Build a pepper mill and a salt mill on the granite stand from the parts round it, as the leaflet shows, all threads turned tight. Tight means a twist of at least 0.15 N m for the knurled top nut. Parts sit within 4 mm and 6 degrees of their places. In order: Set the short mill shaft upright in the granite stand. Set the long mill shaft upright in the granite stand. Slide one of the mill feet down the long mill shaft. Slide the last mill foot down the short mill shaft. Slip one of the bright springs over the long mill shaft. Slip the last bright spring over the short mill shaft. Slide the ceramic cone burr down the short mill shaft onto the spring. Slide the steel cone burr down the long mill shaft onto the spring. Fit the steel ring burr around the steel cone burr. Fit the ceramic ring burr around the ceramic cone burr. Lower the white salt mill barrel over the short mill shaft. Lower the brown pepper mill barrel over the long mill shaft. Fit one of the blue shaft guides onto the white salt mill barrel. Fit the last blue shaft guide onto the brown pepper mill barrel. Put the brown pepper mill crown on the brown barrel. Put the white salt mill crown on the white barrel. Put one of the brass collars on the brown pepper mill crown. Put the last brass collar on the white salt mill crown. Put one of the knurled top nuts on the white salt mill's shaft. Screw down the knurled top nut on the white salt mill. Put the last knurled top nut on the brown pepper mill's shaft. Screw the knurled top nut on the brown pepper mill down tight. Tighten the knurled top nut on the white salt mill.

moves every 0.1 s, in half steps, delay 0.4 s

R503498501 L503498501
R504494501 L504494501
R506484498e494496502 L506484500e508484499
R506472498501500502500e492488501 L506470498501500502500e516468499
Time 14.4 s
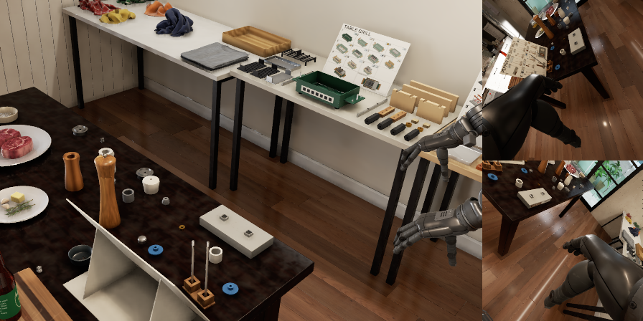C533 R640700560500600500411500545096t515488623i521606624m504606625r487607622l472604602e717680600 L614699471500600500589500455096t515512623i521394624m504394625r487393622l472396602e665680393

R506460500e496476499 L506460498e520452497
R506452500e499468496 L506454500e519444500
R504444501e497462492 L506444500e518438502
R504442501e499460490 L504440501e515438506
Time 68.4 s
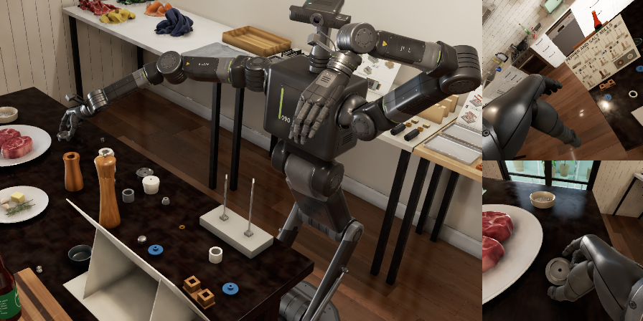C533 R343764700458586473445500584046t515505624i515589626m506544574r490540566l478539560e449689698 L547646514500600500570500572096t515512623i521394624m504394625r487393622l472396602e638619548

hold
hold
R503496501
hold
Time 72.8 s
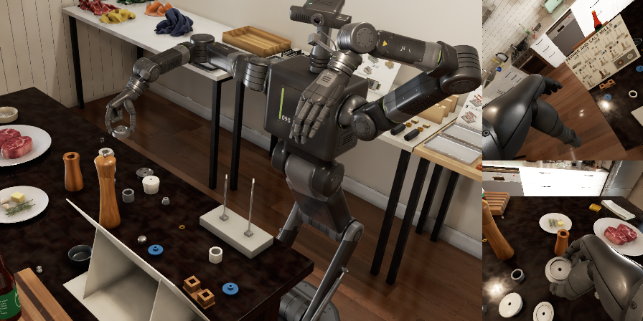C533 R415721635516587454406499466035t515512625i515581625m506545563r490543556l478542551e472681733 L547646514500600500570500572096t515512623i521394624m504394625r487393622l472396602e638619548

hold
hold
hold
hold
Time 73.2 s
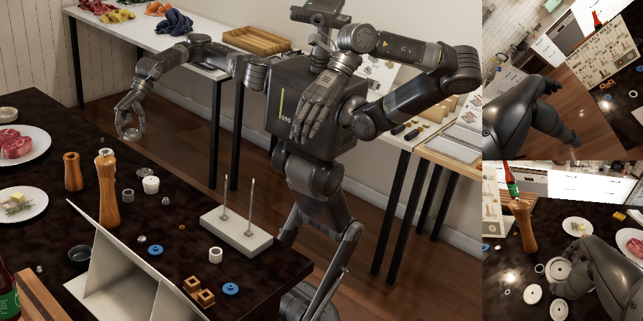C533 R422719628523587456412500453035t515512625i515581625m506545563r490543556l478542551e469680731 L547646514500600500570500572096t515512623i521394624m504394625r487393622l472396602e638619548

hold
R499500496
hold
hold
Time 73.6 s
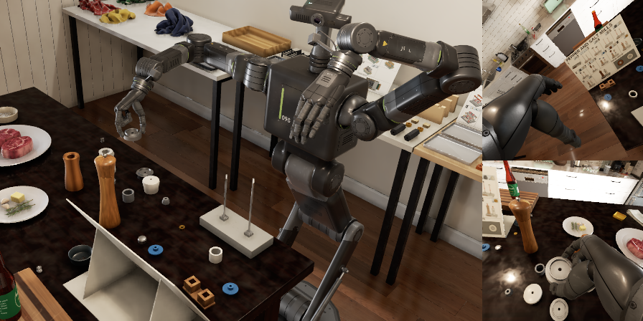C533 R422719629523587456412500453035t515512625i515581625m506545563r490543556l478542551e469680731 L547646514500600500570500572096t515512623i521394624m504394625r487393622l472396602e638619548

hold
R525490474500484500500
R550484449500466500500
R564482435500458500500
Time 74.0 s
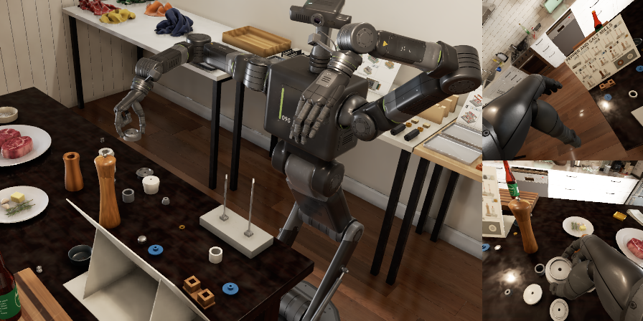C533 R422719628523587456412500453035t515512625i515581625m506545563r490543556l478542551e469680730 L547646514500600500570500572096t515512623i521394624m504394625r487393622l472396602e638619548

R566482433500458500500
R567482432500460500500
R571484429500460500500
R574484428500460500500
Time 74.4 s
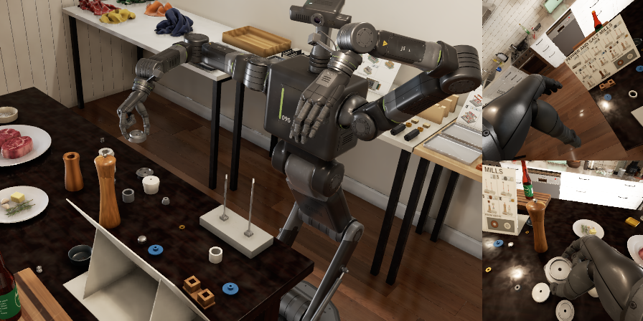C533 R430717621531587461422500438035t515512625i515581625m506545563r490543556l478542551e465679727 L547646514500600500570500572096t515512623i521394624m504394625r487393622l472396602e638619548

R576484425500458500500e459482436
R577484424499458498500e459480430
R577484424499460498500e460478421
R577486424500460500500
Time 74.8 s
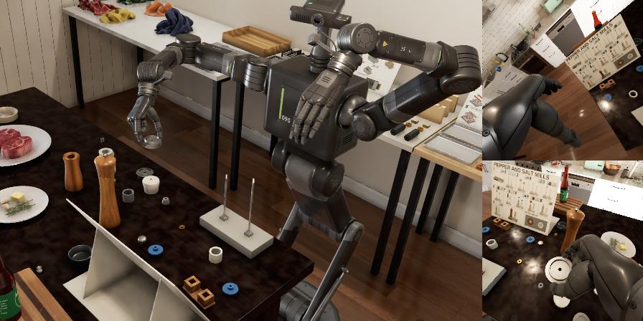C533 R444714607540587471442500418035t515512625i515581625m506545563r490543556l478542551e458677717 L547646514500600500570500572096t515512623i521394624m504394625r487393622l472396602e638619548

R579482424500458500500
R579484424500458500500
R578484426500460500500
R580484426500460500500e482484394
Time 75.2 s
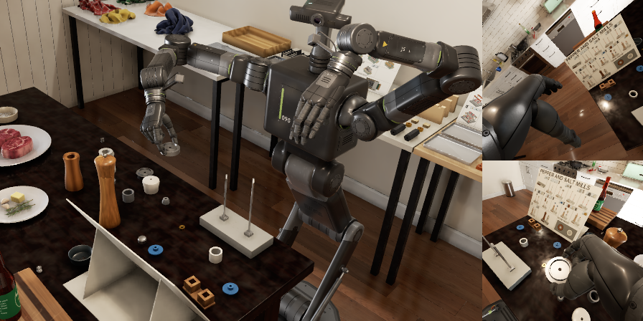C533 R460711593547587484468500405035t515512625i515581625m506545563r490543556l478542551e449673701 L547646514500600500570500572096t515512623i521394624m504394625r487393622l472396602e638619548

R578484426499460498500
R579482424500458500500
R578484426500460500500
R580484426498460501500e515500378
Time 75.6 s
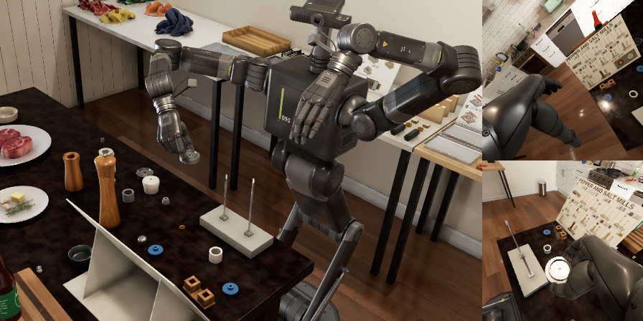C533 R476708578549587499497501400035t515512625i515581625m506545563r490543556l478542551e444671680 L547646514500600500570500572096t515512623i521394624m504394625r487393622l472396602e638619548

R579484428497460499500e525500377
R574484434499462498500e533498383
R568486440500466500500e538500396
R557490451498472501500e537502413
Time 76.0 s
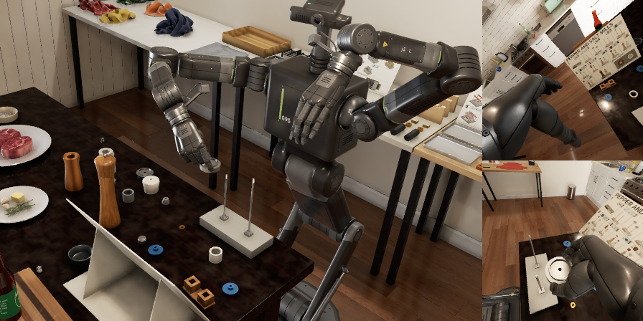C533 R492705563548587514526501403035t515512625i515581625m506545563r490543556l478542551e445670655 L547646513500600500570500572096t515512623i521394624m504394625r487393622l472396602e638619548

R544494463498478501500e533506431
R528500477500486500500e523504458
R514506491500494500500
R504508499
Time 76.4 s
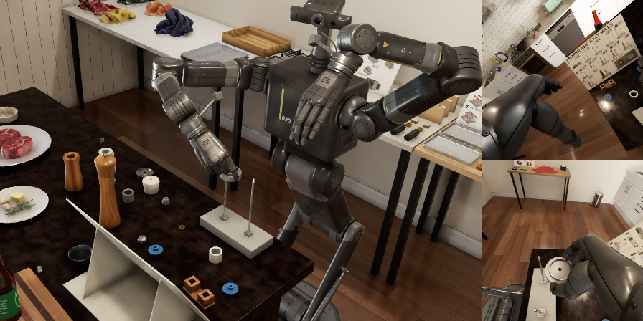C533 R504703552544587524547501412035t515512625i515581625m506545563r490543556l478542551e450670638 L547646513500600500570500572096t515512623i521394624m504394625r487393622l472396602e638619548

R501502502
hold
hold
hold
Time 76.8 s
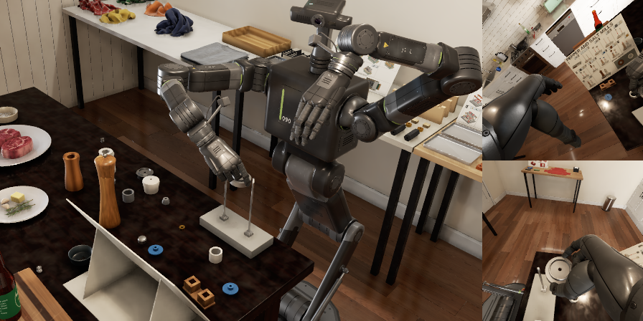C533 R510704547541587528555501416035t515512625i515581625m506545563r490543556l478542551e455671628 L547646513500600500570500572096t515512623i521394624m504394625r487393622l472396602e638619548

hold
hold
R499496509
hold
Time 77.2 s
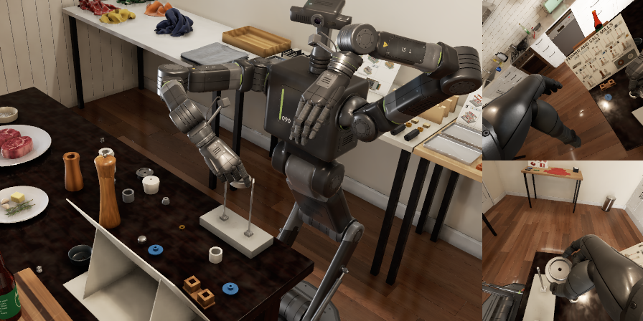C533 R510704547542587528554501416035t515512625i515581625m506545563r490543556l478542551e456671628 L547646513500600500570500572096t515512623i521394624m504394625r487393622l472396602e638619548

R500496506
hold
hold
hold
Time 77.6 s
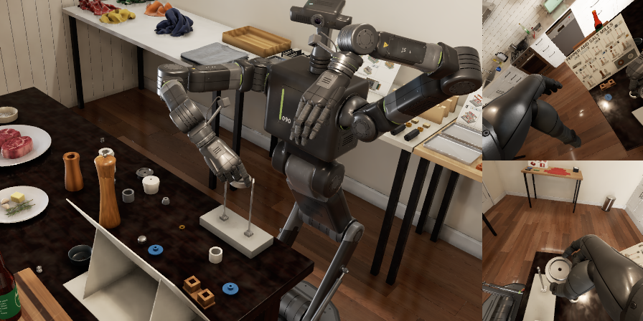C533 R510704547542587528554501416035t515512625i515581625m506545563r490543556l478542551e455671628 L547646513500600500570500572096t515512623i521394624m504394625r487393622l472396602e638619548

R505496509
R513496514
R524496521
R531496527
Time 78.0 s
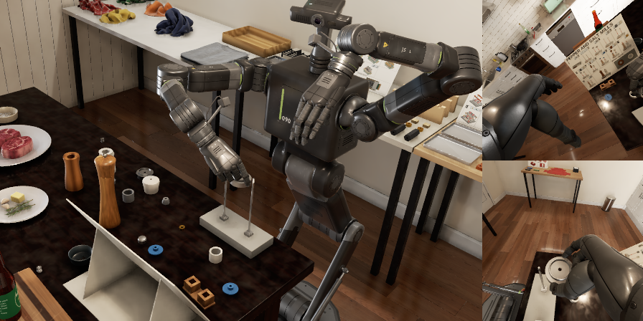C533 R510704547542587528554501416035t515512625i515581625m506545563r490543556l478542551e455671628 L547646513500600500570500572096t515512623i521394624m504394625r487393622l472396602e638619548

R536494530
R536496530
R526506521e496496508
R513516514e498498505
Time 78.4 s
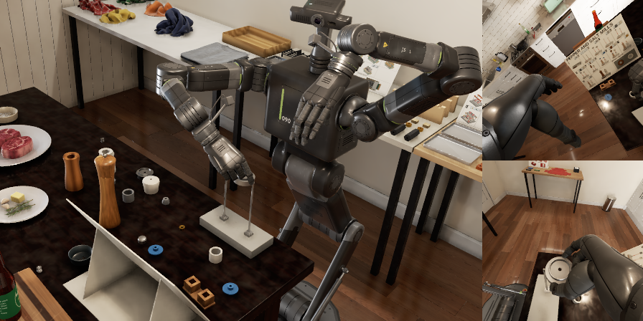C533 R513704550541587528554501416035t515512625i515581625m506545563r490543556l478542551e455671629 L547646513500600500570500572096t515512623i521394624m504394625r487393622l472396602e638619548

R505520507
R499520504
R499516503
R499512503
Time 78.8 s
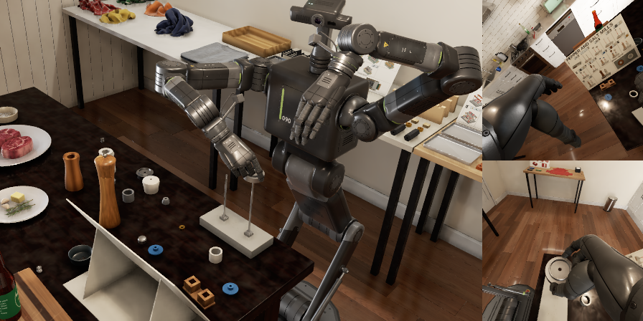C533 R519705554541587527554501416035t515512625i515581625m506545563r490543556l478542551e453670631 L547646513500600500570500572096t515512623i521394624m504394625r487393622l472396602e638619548

hold
hold
hold
R499506504
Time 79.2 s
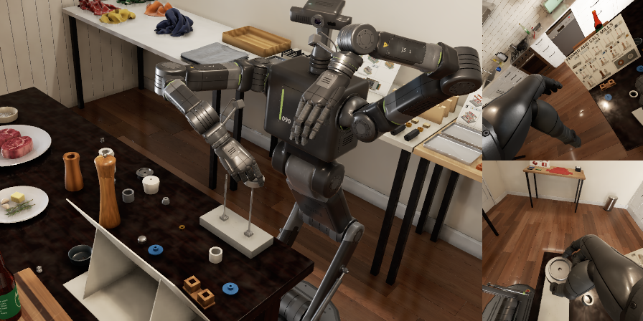C533 R519709555542587528554501416035t515512625i515581625m506545563r490543556l478542551e453672632 L547646513500600500570500572096t515512623i521394624m504394625r487393622l472396602e638619548

R499520504
R499542503
R499560503
R501580502e500542500
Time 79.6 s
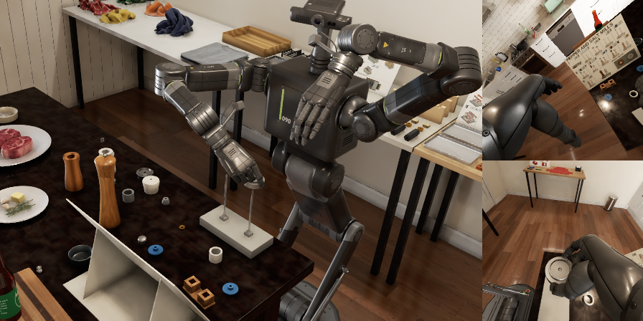C533 R520710555542587528554501416035t515512625i515581625m506545563r490543556l478542551e453672632 L547646513500600500570500572096t515512623i521394624m504394625r487393622l472396602e638619548

R501590502e502546499
R501594502e503546497
R499598504e505552496
R499592504e508554497
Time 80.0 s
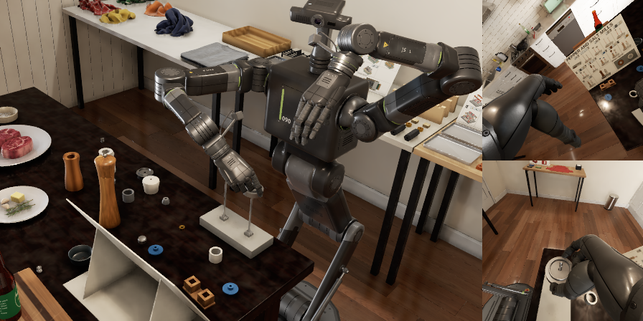C533 R520719555542587528554501416035t515512625i515581625m506545563r490543556l478542551e453677632 L547646513500600500570500572096t515512623i521394624m504394625r487393622l472396602e638619548

R499588503e510552499
R499580503e510548499
R499564503e509536497
R501540502e506522498
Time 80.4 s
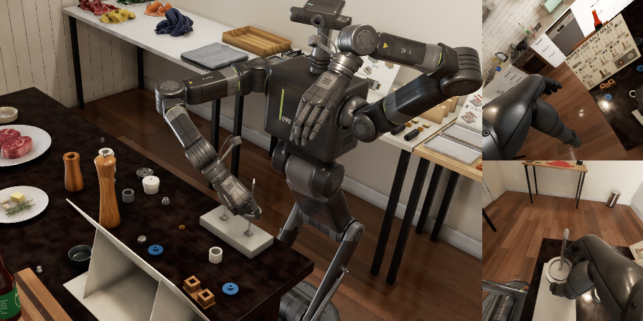C533 R520741555542587528554501416035t515512625i515581625m506545563r490543556l478542551e454689631 L547646513500600500570500572096t515512623i521394624m504394625r487393622l472396602e638619548

R501524504
R499512504
hold
hold
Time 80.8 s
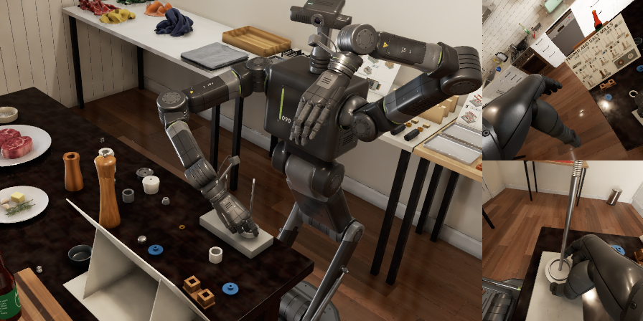C533 R519754555542587528554501416035t515512625i515581625m506545563r490543556l478542551e455696631 L547646513500600500570500572096t515512623i521394624m504394625r487393622l472396602e638619548

hold
Rt500514499i501486499
Rt500505500i501495500
Rt500499500i500501500
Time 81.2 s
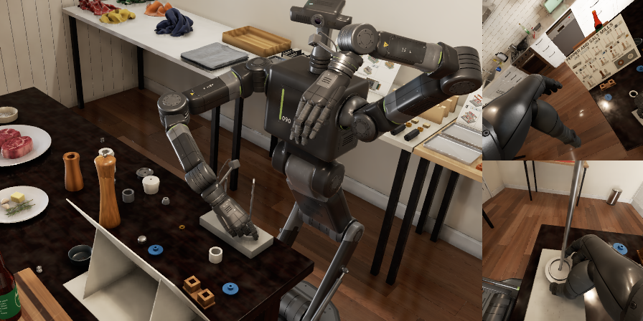C533 R520757555542587527554500416035t515512625i515581625m506545563r490543556l478542551e456698631 L547646513500600500570500572096t515512623i521394624m504394625r487393622l472396602e638619548

Rt500499500i500501500
Rt500498500i500502500
Rt500498500i500502500
Rt500495500i500505500m500500502r500499501l500499501
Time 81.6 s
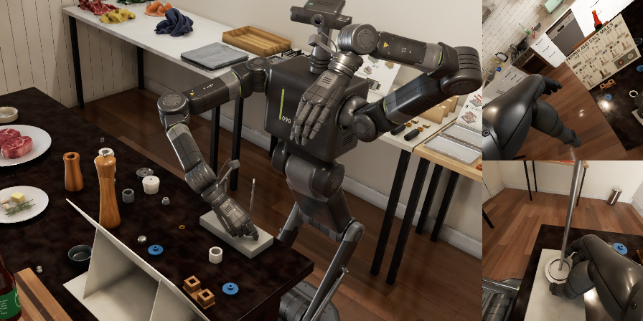C533 R520757555542587527554500416037t515511625i515582625m506545563r490543556l478542551e456698631 L547646513500600500570500572096t515512623i521394624m504394625r487393622l472396602e638619548

Rt500495500i500505500m500499506r500499502
Rm500498507r500498506l501498505
Rm500499507r500499504l501499504
Rm500500505r500499506l501499506
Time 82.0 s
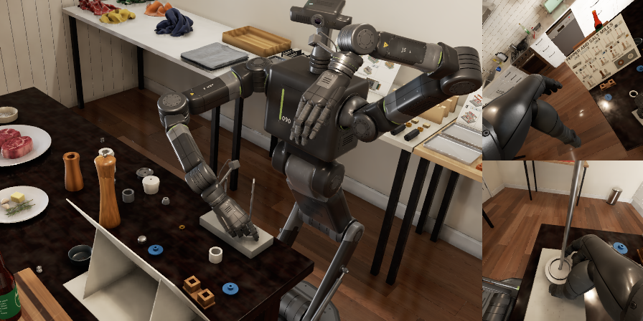C533 R520757555542587528554501416040t515509625i515584625m506545563r490543556l478542551e456698631 L547646513500600500570500572096t515512623i521394624m504394625r487393622l472396602e638619548

R496490499m500501504r500499505
R490478497r500498503l500499503
R480460492r500500502
R467448490r500500501l500500501
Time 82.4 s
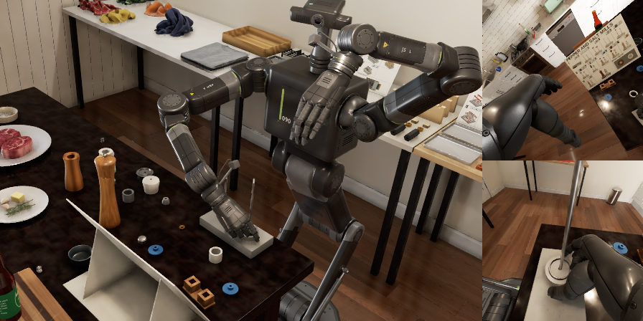C533 R520757555542587528554501416046t515505625i515589625m506543571r490541561l479540555e456698631 L547646513500600500570500572096t515512623i521394624m504394625r487393622l472396602e638619548

R442448499500510500500
R418456514500520500500e469468551
R403464532499524498500e463472570
R404470542499522498500
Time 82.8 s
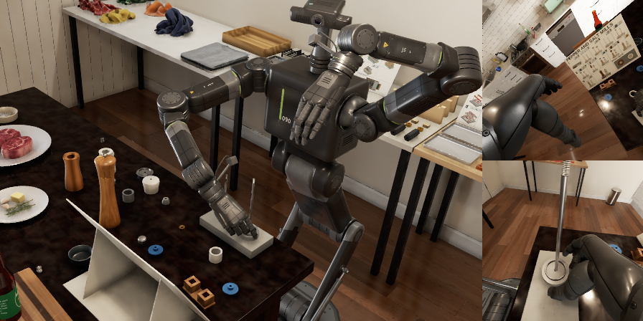C533 R516750553542587527554501416047t515504625i515589625m506544574r490540566l478539559e455695631 L547646513500600500570500572096t515512623i521394624m504394625r487393622l472396602e638619548

R423482548500522500500
R442490548500526500500
R450496551500526500500
R448498556500524500500e485486584
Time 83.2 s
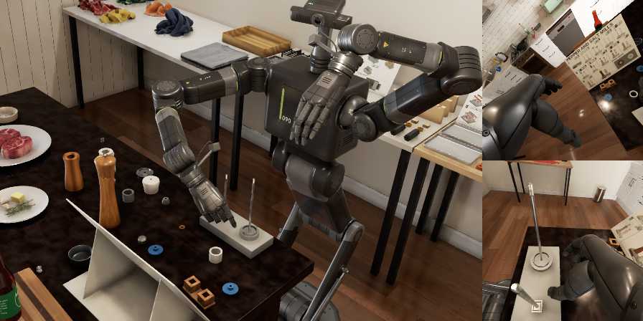C533 R498743557546587521541500409047t515504625i515589625m506544574r490540566l479539559e448690644 L547646513500600500570500572096t515512623i521394624m504394625r487393622l472396602e638619548

R438498570500526500500e488480593
R427498583500530500500
R421500591500532500500
R420498591500532500500
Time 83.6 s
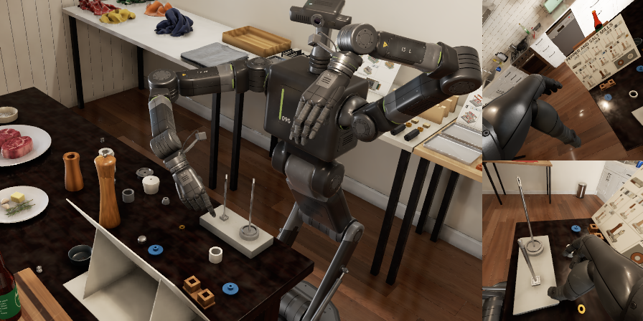C533 R487742567548587512525500403047t515504625i515589625m506544574r490540566l479539559e444688660 L547646513500600500570500572096t515512623i521394624m504394625r487393622l472396602e638619548

R421498589500532500500
R419500590502532499500
R421500589502532499500e530484600
R423500588500530500500
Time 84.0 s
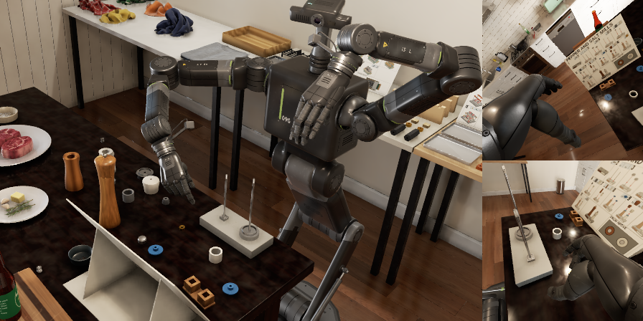C533 R471742583550587501503500400047t515504625i515589625m506544574r490540566l479539559e444686683 L547646514500600500570500572096t515512623i521394624m504394625r487393622l472396602e638619548

R423498588500530500500
R423500588500532500500
R428498580500530500500
R439500568500526500500
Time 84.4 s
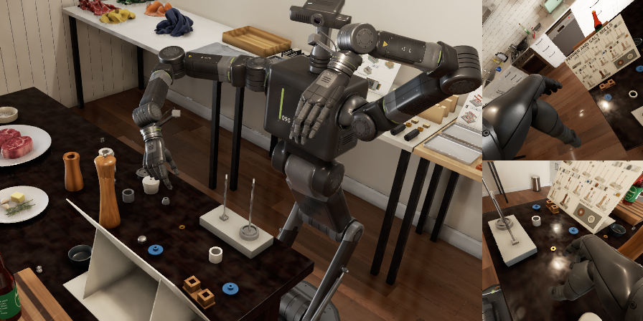C533 R455742601549587490480500402047t515504625i515589625m506544574r490540566l479539559e450683704 L547646514500600500570500572096t515512623i521394624m504394625r487393622l472396602e638619548

R451500555502526499500
R461504552502528499500
R465512559500524500500
R467522575500520500500
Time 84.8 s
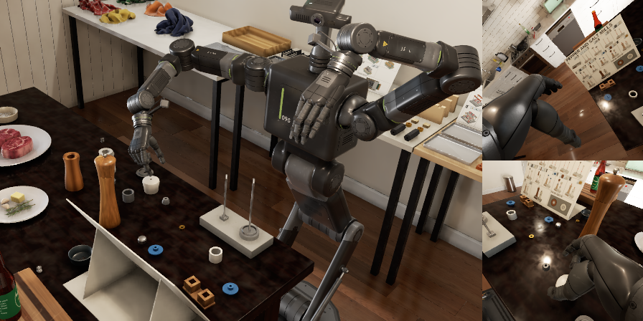C533 R442742616546586481462499407047t515504625i515589625m506544574r490540566l479539559e457682715 L547646514500600500570500572096t515512623i521394624m504394625r487393622l472396602e638619548

R474532583500520500500
R482536582500520500500
R491540567500518500500
R495536546501514502500
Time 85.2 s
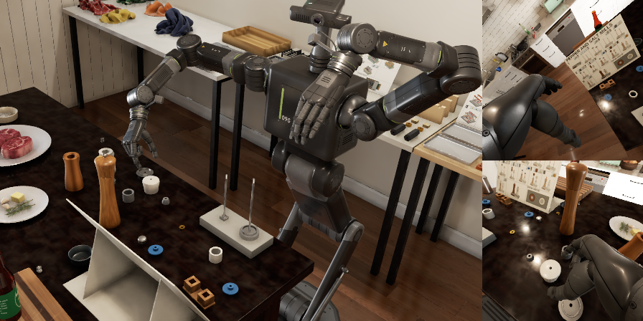C533 R432744630542586472445500416047t515504625i515589625m506544574r490540566l479539559e464680725 L547646514500600500570500572096t515512623i521394624m504394625r487393622l472396602e638619548

R498532524503510501500
R499524509502504499500
R500514500
hold
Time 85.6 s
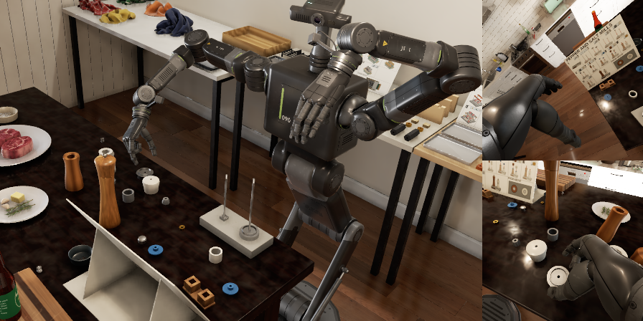C533 R429751643539586467436500423047t515504625i515589625m506544574r490540566l479539559e470678731 L547646514500600500570500572096t515512623i521394624m504394625r487393622l472396602e638619548

hold
hold
hold
hold
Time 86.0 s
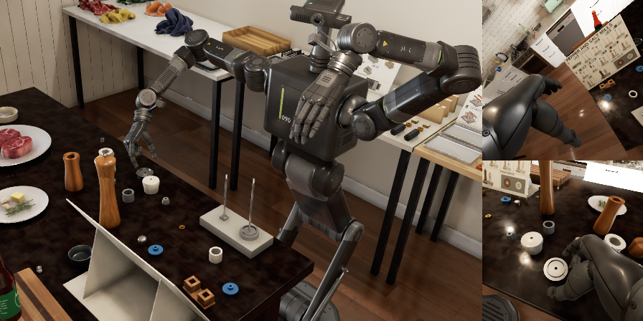C533 R429756645538586467434500425047t515504625i515589625m506544574r490540566l479539559e470678731 L547646514500600500570500572096t515512623i521394624m504394625r487393622l472396602e638619548

R501498496
R501498491
hold
R502498495
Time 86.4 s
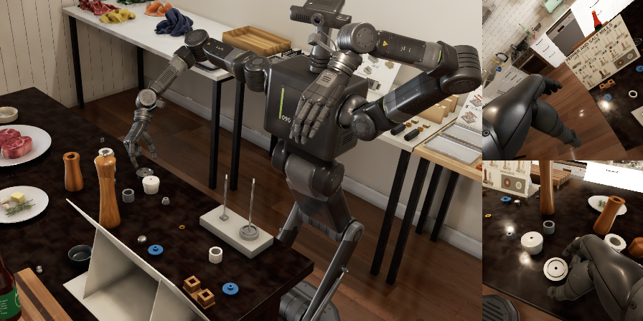C533 R429756645538586467434500425047t515504625i515589625m506544574r490540566l479539559e470678731 L547646514500600500570500572096t515512623i521394624m504394625r487393622l472396602e638619548

hold
hold
hold
R500504494
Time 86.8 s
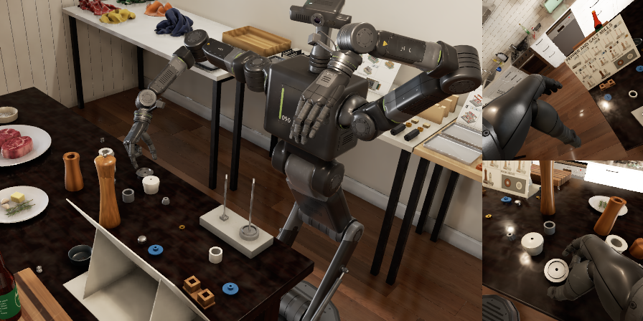C533 R429756644538587467434500425047t515504625i515589625m506544574r490540566l479539559e470678731 L547646514500600500570500572096t515512623i521394624m504394625r487393622l472396602e638619548

R498510488
R497518480
R497524478
R499528484
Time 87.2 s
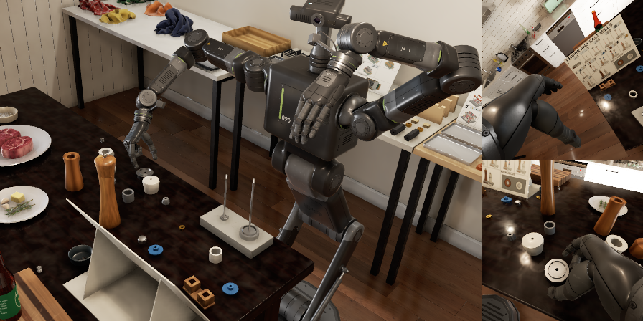C533 R429756644538586467434500425047t515504625i515589625m506544574r490540566l479539559e470678731 L547646514500600500570500572096t515512623i521394624m504394625r487393622l472396602e638619548

R499528492
R501524497
R502518499
R501510497
